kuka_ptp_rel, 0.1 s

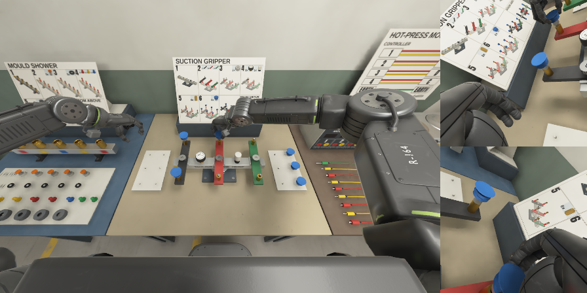R joints 92 25 -110 92 70 -37 34, 562 4 166, 1 1 -100, 71 71 2, 24, tips 13 21 104, 20 57 105, 5 58 105, -8 36 47, -18 35 42. L joints 104 77 -113 104 102 -44 -20, 507 331 221, 0 0 -100, -77 64 0, 40, tips 13 -13 105, 20 -66 106, 5 -66 106, -8 -33 56, -18 -33 50. Torso joints 799. Base. Head 0 52. Camera 129 1 641, 61 0 -79, 0 -100 0

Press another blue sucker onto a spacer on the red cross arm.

R: PTP_REL {A1 -0.23, A2 0.00, A3 -0.03, A4 0.08, A5 -0.46, A6 0.07, A7 0.32}
R: GRIP(9.5)
